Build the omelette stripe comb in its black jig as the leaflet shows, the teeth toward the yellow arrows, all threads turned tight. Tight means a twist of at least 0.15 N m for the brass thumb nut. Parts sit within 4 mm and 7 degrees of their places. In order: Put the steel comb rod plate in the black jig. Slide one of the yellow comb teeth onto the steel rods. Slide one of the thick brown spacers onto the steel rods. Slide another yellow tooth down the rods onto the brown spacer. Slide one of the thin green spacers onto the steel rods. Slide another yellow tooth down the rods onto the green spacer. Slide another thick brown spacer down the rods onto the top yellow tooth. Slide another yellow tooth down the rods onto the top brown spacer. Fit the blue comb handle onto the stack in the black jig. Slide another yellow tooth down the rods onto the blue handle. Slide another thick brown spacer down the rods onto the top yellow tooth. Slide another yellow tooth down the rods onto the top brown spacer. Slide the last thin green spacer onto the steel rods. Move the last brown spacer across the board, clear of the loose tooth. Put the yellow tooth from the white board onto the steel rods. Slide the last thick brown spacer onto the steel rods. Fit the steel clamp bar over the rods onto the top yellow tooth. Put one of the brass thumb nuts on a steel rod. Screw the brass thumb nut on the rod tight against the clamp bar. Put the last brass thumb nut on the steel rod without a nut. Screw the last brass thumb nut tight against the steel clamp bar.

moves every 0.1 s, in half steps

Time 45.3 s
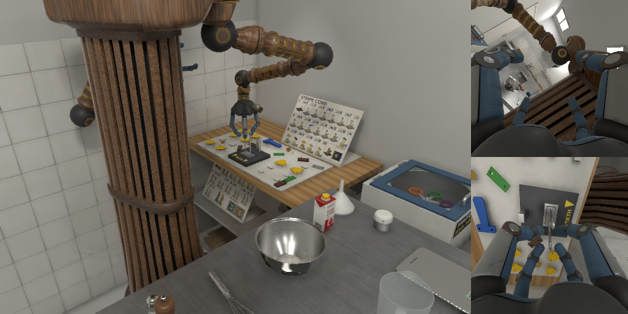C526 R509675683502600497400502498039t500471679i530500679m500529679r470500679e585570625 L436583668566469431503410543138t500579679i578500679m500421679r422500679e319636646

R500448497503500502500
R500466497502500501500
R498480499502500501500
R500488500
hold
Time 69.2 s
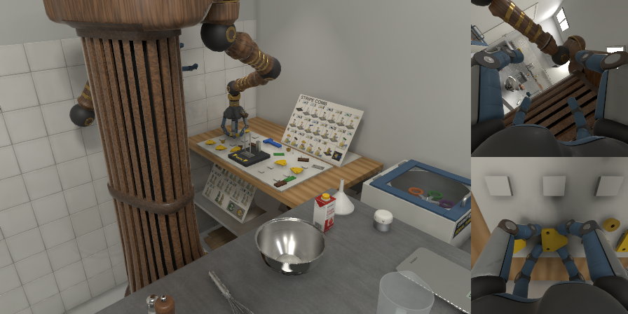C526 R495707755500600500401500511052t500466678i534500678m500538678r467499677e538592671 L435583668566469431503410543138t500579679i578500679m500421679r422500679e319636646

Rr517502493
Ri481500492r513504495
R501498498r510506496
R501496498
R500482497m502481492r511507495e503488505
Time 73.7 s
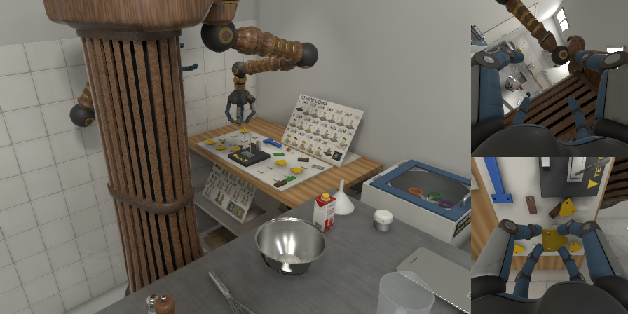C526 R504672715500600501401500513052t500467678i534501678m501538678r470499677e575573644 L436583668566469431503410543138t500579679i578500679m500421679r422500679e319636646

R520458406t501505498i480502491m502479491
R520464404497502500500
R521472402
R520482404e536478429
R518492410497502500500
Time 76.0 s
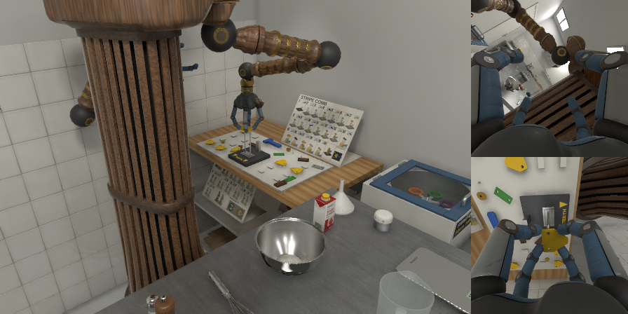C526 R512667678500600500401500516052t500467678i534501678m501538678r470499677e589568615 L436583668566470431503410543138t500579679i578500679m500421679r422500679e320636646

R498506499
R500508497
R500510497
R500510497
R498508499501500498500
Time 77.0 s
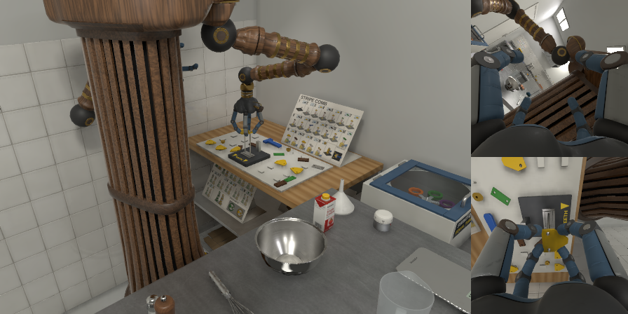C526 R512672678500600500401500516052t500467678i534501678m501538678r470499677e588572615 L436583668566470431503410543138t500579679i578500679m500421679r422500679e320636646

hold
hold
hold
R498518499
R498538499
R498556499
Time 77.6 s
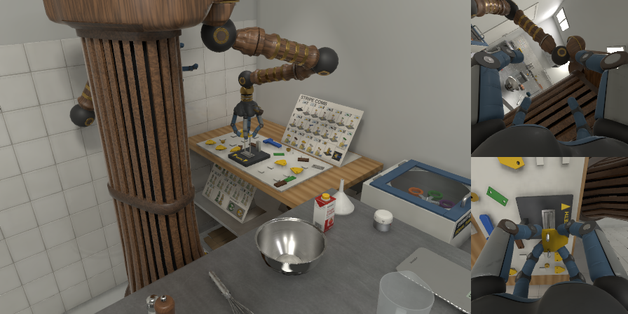C526 R511676678500600500401500516052t500467678i534501678m501538678r470499677e588574615 L436583668566470431503410543138t500579679i578500679m500421679r422500679e320636646

R500568497
R500572497
R498566499
R498550499
R498532499t501503499i485502493m501484493r505504498
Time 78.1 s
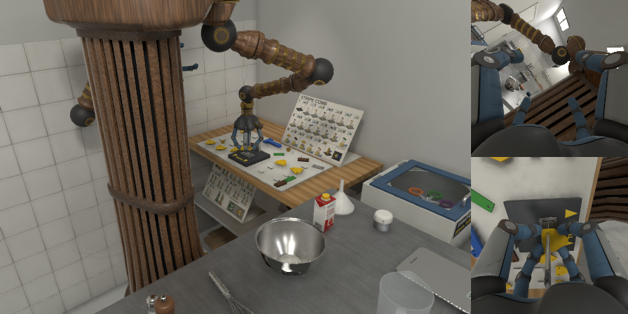C526 R512695678500600500401500516052t500467678i534501678m501538678r470499677e584584615 L436583668566470431503410543138t500579679i578500679m500421679r422500679e320636646

R500518497t500501499i495501498m500494498r502502499
R498508499t500499500i501500500m500501500r499500500
Rt500499500i501500500m500501500r499501500
Rt500498500i501500500m500502500r498501500
Rt500497500i501500500m500502500r497501500
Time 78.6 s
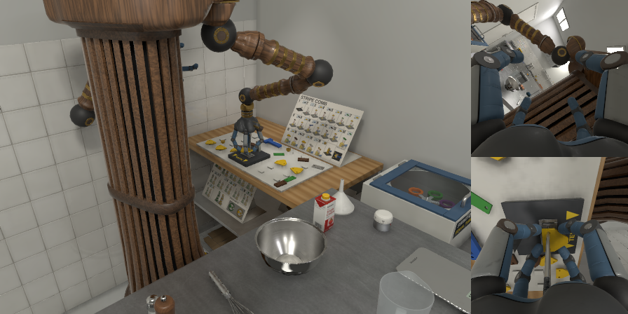C526 R512697678500600500401500516056t500465678i537501679m501541679r469498677e583586615 L436583668566470431503410543138t500579679i578500679m500421679r422500679e320636646

Rt500494500i506500499m500505499r491501500
Rt500493501i509500500m499506500r488501501
Rt500494501i507500500m499504500
Rt500496501m499500501
Rt500499500i500499500m500501500r498500501
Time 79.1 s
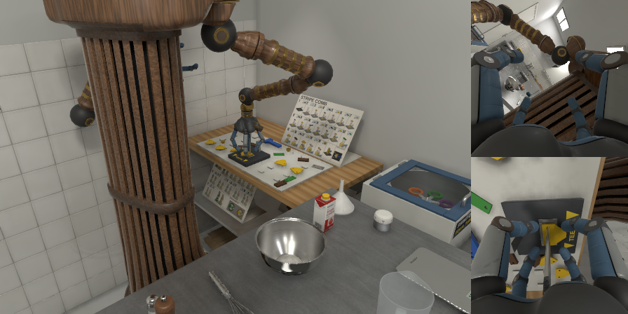C526 R512697678500600500401500516069t500456679i545501679m500546679r457500678e583586615 L436583668566470431503410543138t500579679i578500679m500421679r422500679e320636646

R498488499t500504500i495499500m500496500r503500501
R498468499m500495500e508480503
R500442497i495500500r505500500e513464503
R501420498m500496500e518452504
R500406497t500503499i495500498m500496498r505500498
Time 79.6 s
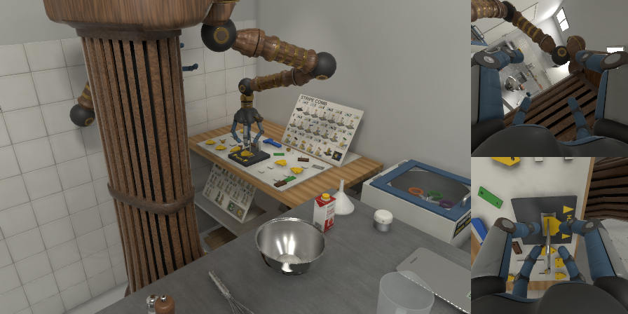C526 R512683678500600501401500516060t500461678i539500679m500540679r461500679e586579615 L436583668566470431503410543138t500579679i578500679m500421679r422500679e319636646

R500400497t500501500i499500500m500498500r501500500
R501410498t500503499i495500498m500495498r505500498
R501428498t500506498i490500497m500490497r510500497
R514454496499496502500t500499501i501500501m500501501r498500501
R535478494499490502500
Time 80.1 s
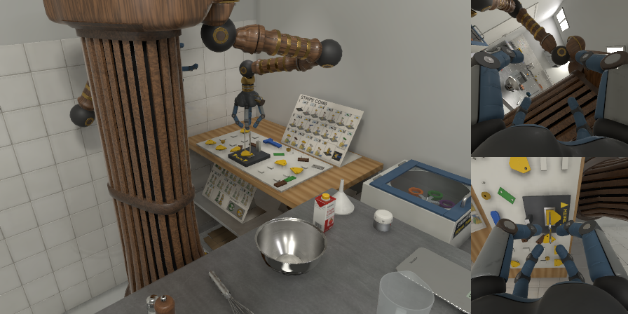C526 R514664678500600500401500513051t500464678i534500677m500535677r466500677e590567613 L436583668565469431503410543138t500579679i578500679m500421679r422500679e320636646

R559492490500484500500
R581498487500478500500
R588510485500474500500e518456445
R588524485500474500500e511466453
R588536485500476500500
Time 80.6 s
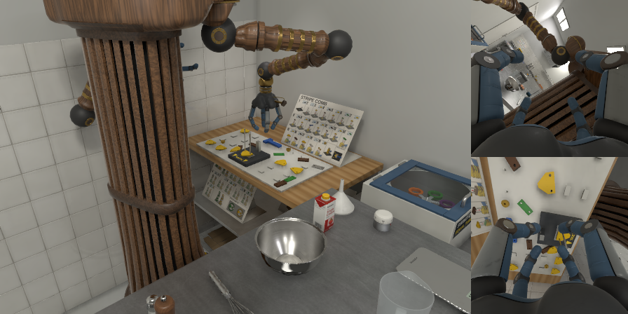C526 R536667675499600500400499491057t500462679i538500679m500539679r461500679e594556600 L436583667566470431503410543138t500579679i578500679m500421679r422500679e320636646

R588544485500476500500
R587546487501474498500
R587546487501474498500
R588546485501474498500
R588546485501474498500
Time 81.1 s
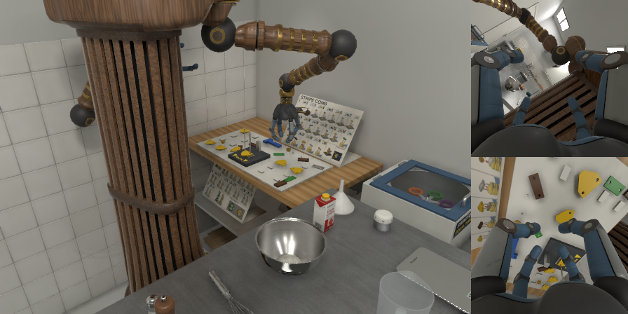C526 R559679671499600500405499469058t500462679i538500679m500539679r461500679e595555590 L436583668566470431503410543138t500579679i578500679m500421679r422500679e319636646

R588546485501476498500e500502487
R587544487501476498500e500502490
R577548489501478498500e498516496
R561554490501482498500e496528502
R539550492501488498500e495530506
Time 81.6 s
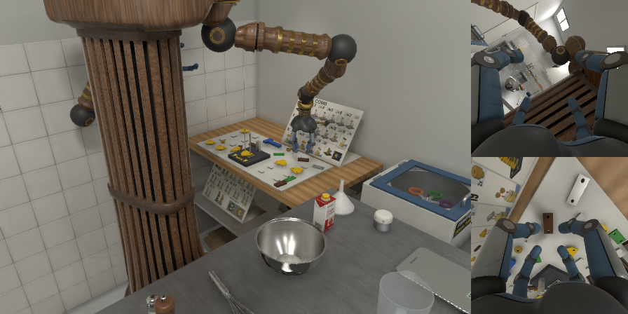C526 R583695668499600500415499448058t500462679i538500679m500539679r461500679e595558587 L436583667566470431503410543138t500579679i578500679m500421679r422500679e320636646

R517536495501494498500e494534501
R501522498e493540489
R498510499e494532485
R497504500e495524493
R497500500
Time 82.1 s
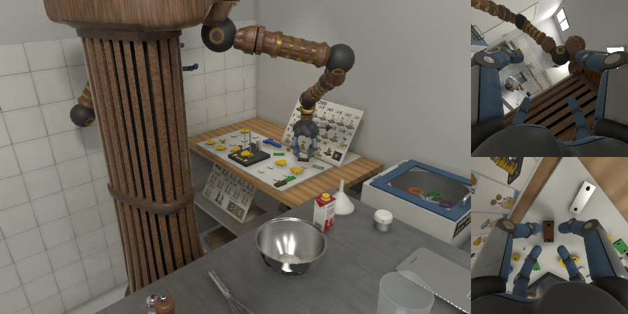C526 R584700668499600500416500447058t500462679i538500679m500539679r461500679e594566585 L436583667566470431503410543138t500579679i578500679m500421679r422500679e319636646

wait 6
R497498500
hold
hold
hold
R496512502498498499500
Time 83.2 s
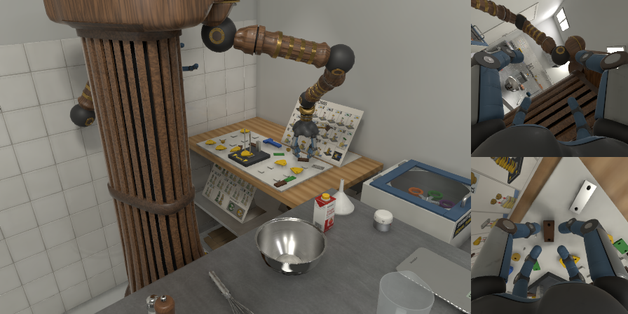C526 R584700668500600500416500446058t500462679i538500679m500539679r461500679e593567585 L436583667566470431503410543138t500579679i578500679m500421679r422500679e320636646

R496524505
R498528503
R500522500t500503500i497500500m500497500r503500500
R498514499t500505500i495500500m500495500r505500500
R498506499t500505500m500495500
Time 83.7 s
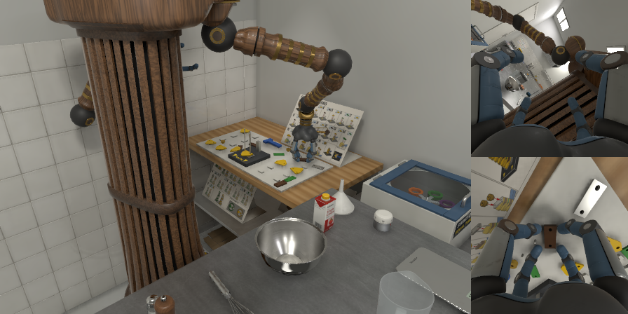C526 R584707669500600500416500446051t500465679i535500679m500536679r464500679e592572587 L436583668566470431503410543138t500579679i578500679m500421679r422500679e320636646

Rt500505500i495500500m500495500r505500500
Rt500505500i495500500m500495500r505500500
Rt500505500i495500500m500495500r505500500
Rt500505500i495500500m500495500r505500500
Rt500501500i499500500m500494500r505500500
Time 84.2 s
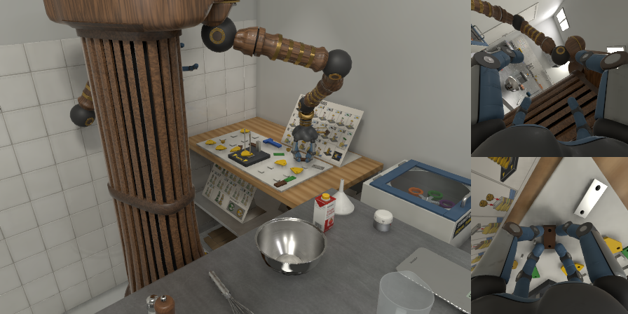C526 R584707669500600500416500446040t500471680i530500679m500530679r470500679e592572588 L436583667566470431503410543138t500579679i578500679m500421679r422500679e320636646

Rm500499499r506500499
Rt500506497i492500496m500493496r506501497
R498500499t500511495i485500493m499487493r512501494
Rt500514493i480499490m499482491r517501491
Rt500512495i484498493m498485493r514501493
Rt500506498i493496498m497493498r505503498
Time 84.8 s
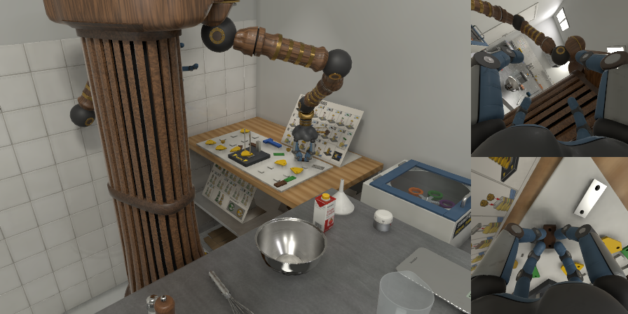C526 R584706669500600500416500446027t500477677i524503677m503524677r477497677e592572587 L436583667566470431503410543138t500579679i578500679m500421679r422500679e320636646

Rt500503499i493497497m497493497r506503497
Rt500504498i491497496m497492496r507503496
Rt500505497i490497495m497490495r508503495
R498498499t500506497i489497495m497489495r510503495
R498492499t500507497i488497494m497488494r511503495
R498486499t500507496i487496493m497487493r512504494
R498482499
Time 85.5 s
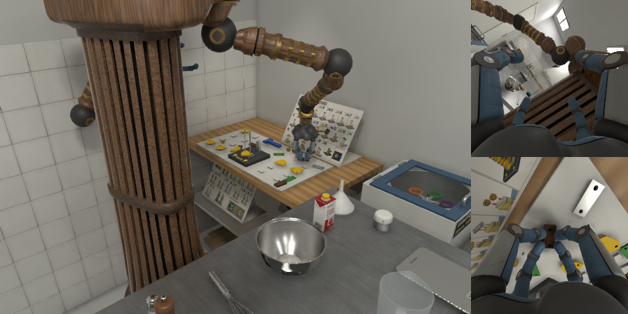C526 R584705669500600500416500446025t500478677i522505676m504522676r478495676e592571587 L436583668566470431503410543138t500579679i578500679m500421679r422500679e320636646

R498484499
R496486499
hold
hold
hold
R498498499
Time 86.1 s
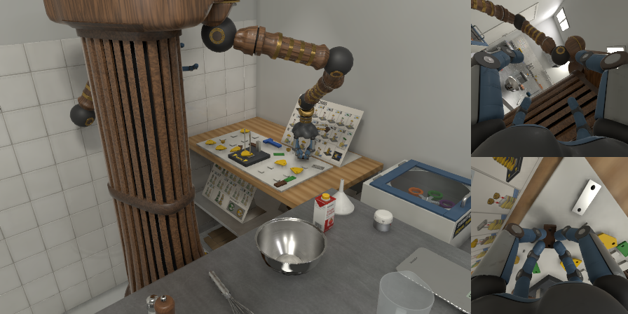C526 R584703669500600500416500446024t500478676i522505676m504522676r478495676e593569586 L436583668566470431503410543138t500579679i578500679m500421679r422500679e320636646

R498494499
R496476499
R487458500
R465446503500508500500e507468501
R438442507500516500500
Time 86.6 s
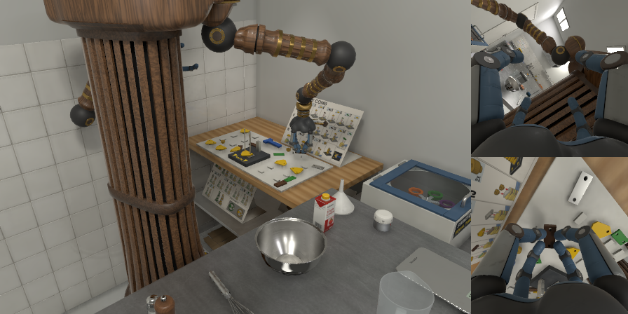C526 R579693669500600500414500450024t500478676i522505676m504522676r478495676e594564585 L436583667566470431503410543138t500579679i578500679m500421679r422500679e320636646

R420442511500520500500
R409444512499522502500
R405444511499522502500
R405444511499524502500
R406446510500524500500
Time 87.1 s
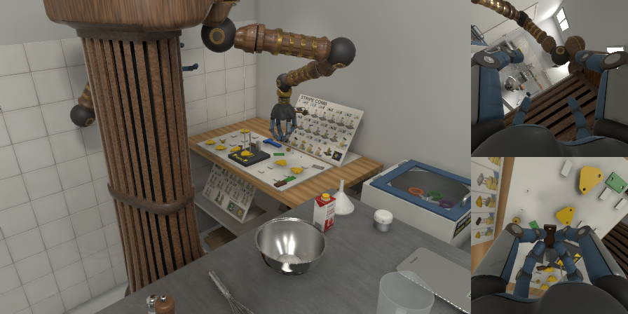C526 R554678673500600500405500470024t500478676i522505676m504522676r478495676e595561588 L436583668566470431503410543138t500579679i578500679m500421679r422500679e320636646

R406446510500522500500e498500539
R405446511499522502500
R403448513499524502500
R402452512499524502500
R402458512499524502500
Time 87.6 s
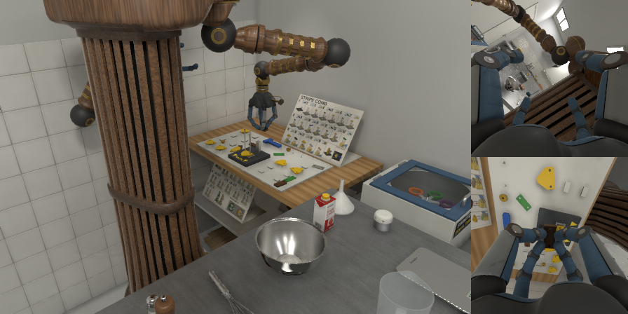C526 R528664676500600500400500492024t500478676i522505676m504522676r478495676e593563599 L436583668565470431503410543138t500579679i578500679m500421679r422500679e320636646

R407466511499522502500
R419478510500520500500
R445496505500514500500
R469510501499506502500
R487512500
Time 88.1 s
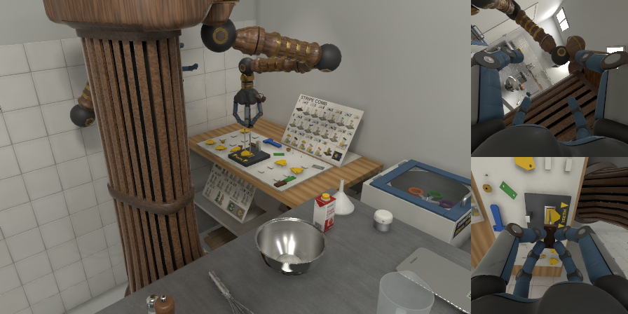C526 R512661678500600500400500505024t500478676i522505676m504522676r478495676e589571612 L436583668565470431503410543138t500579679i578500679m500421679r422500679e320636646

R497510498
hold
hold
R498498499
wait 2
R500502500
